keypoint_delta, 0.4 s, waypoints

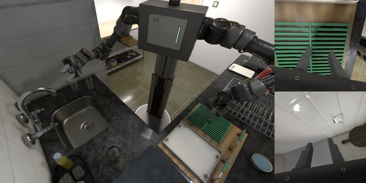R -335 381 467, 3 -18 -98, 23 96 -17, 36. L 494 695 463, -7 100 3, -50 -6 87, 40. Base. Camera 1637, 2 72 70, 100 -3 0

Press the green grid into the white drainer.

R500500500 L538498507508504485527497499 B500500500
